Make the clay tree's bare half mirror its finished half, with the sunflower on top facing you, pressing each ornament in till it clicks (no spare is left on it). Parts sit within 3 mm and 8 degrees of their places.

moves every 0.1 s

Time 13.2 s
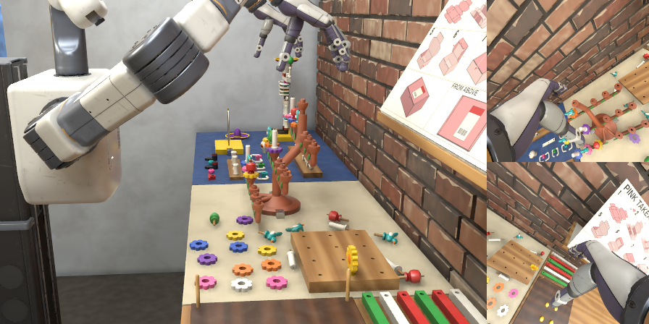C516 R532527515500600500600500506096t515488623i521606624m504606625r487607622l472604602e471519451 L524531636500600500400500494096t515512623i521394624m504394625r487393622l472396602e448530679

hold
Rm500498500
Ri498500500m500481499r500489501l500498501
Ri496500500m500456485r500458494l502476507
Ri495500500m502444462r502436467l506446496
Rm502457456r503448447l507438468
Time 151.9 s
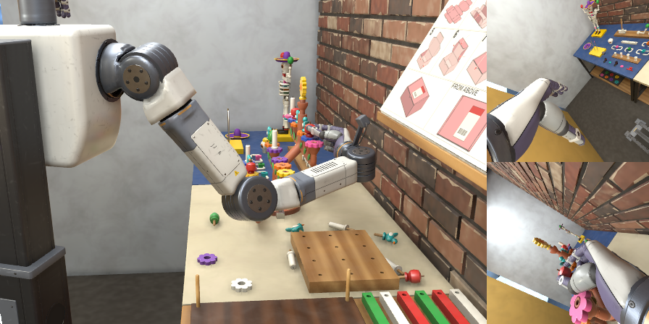C516 R549581615421484559560501580011t519528624i517562626m507545562r490543556l478542551e503599525 L359503673500600500473500404096t515512623i521394624m504394625r487393622l472396602e294502616

R500498501
R500496501
hold
hold
hold
hold
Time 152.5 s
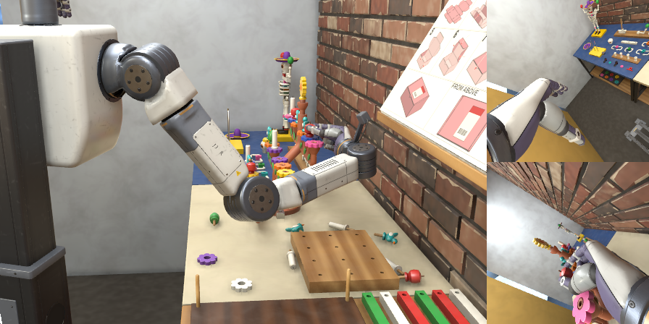C516 R549580615421485559560503580011t516528624i516562626m507545562r490543556l478542551e503599524 L359503673500600500473500404096t515512623i521394624m504394625r487393622l472396602e294502616

hold
Rt503521493i504478492
Rt500501500i500499500
R501498500t500498500i499502500
R501497499t500497500i499504500
R505495497t501492499i500511499m500500502r500499502l500499501
R509490493t500489499i500512499m500499507r500497503l501497503
R515481486500500499500t500494500m500500507r500498506l501498505
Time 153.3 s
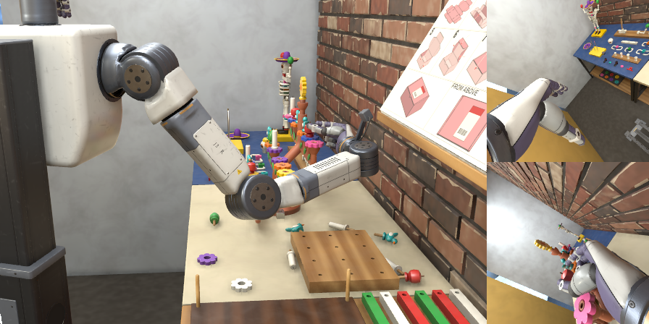C516 R550578614421485559560503580021t516521624i515569626m507545563r490542557l478541551e505598524 L359503674500600500473500404096t515512623i521394624m504394625r487393622l472396602e294502616

R518475479499500498500i500504500m500500506r500499504
R517474471498500494500t500502501m499500505r500500503
R514478464497500489500i500499500m499499505r500500502l500501503
R509489461495500482500i500499500r500500502
R506502460492500476500r500500502
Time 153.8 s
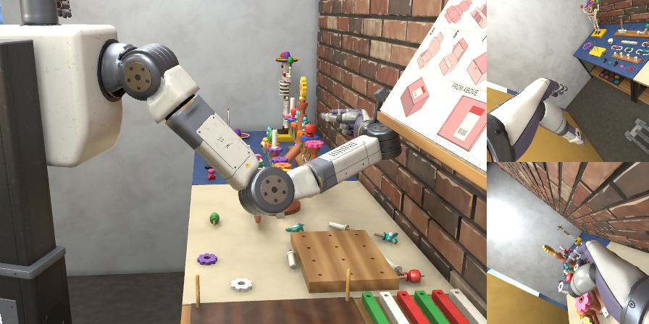C516 R557568601420495560560499580027t515518625i515576625m506544573r490540562l479540557e511592515 L359503674500600500473500404096t515512623i521394624m504394625r487393622l472396602e294502616

R503515463490500473500r500500502l500500502
R502524467490501473500r500500502e498494467
R499534474489503474500r500500502
R498541481488504474500l501499501
R497549489486505474500
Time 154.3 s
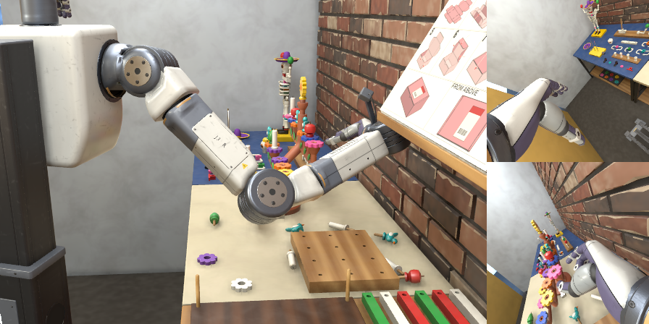C516 R558582584432544558559486579026t515518625i515575625m506543574r490540566l478540560e509590500 L359503673500600500473500404096t515512623i521394624m504394625r487393622l472396602e294502616

R497554497485506476500
R497558505484507478500
R497559512483507480500
R498559519481507481500
R499558525480508482500
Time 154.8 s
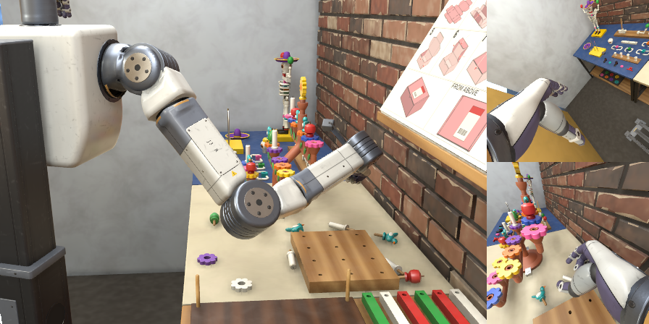C516 R558611587460579546562487577026t515518625i515575625m506543574r490540566l479539560e502594494 L359503673500600500473500404096t515512623i521394624m504394625r487393622l472396602e294502616

R501556529478508483500
R503551530478507484500
R506543527478506485500
R507533522480506487500
R506521515485504490500
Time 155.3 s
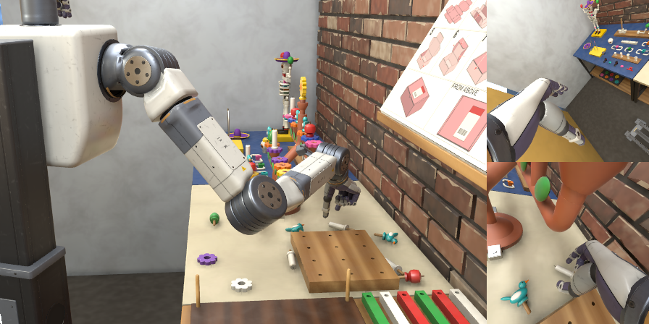C516 R561635599486598516568497573026t515518625i515575625m506543574r490540566l479539560e506595505 L359503674500600500473500404096t515512623i521394624m504394625r487393622l472396602e294502616

R504511508491503494500
R502505503495501497500
hold
hold
R501500500
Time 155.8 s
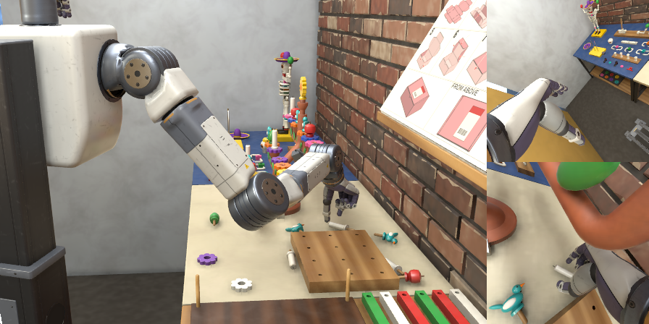C516 R562639601492599507570500571026t515518625i515575625m506543574r490540566l479539560e507595509 L359503673500600500473500404096t515512623i521394624m504394625r487393622l472396602e294502616

hold
hold
hold
R501502500t500505500i500496500
R503506500
R506510500t500505500i500496500
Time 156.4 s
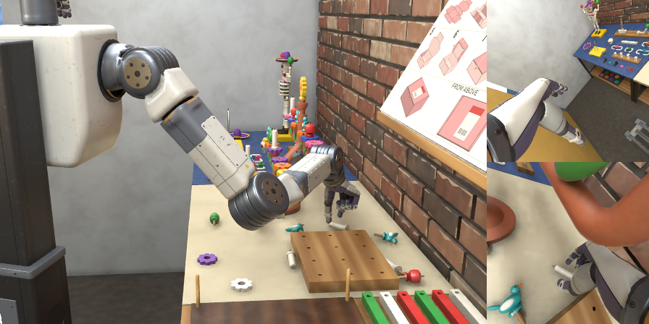C516 R563640601492599507570500571021t516522625i515573625m506543574r490540566l479539560e507595509 L359503673500600500473500404096t515512623i521394624m504394625r487393622l472396602e294502616

R508513500t500505500i500496500
R508514500i499496500
R507514500t499500500i499498500
R505510500t500510497i501491498m500500499r500500499l500500499
R503506500t500502500i500499500m501500500r499500500
